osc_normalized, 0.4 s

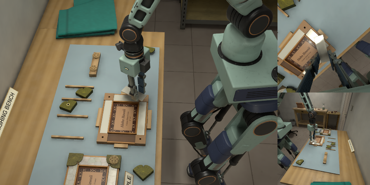R 384 23 83, -6 3 -100, -65 -76 1, 31. Base. Camera 457 893 1037, -6 -67 -74, -100 10 -1

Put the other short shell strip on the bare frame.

[0.166, 0.511, 0.000, 0.038, 0.048, 0.447, 0.64, 0.000, 0.000, 0.000]
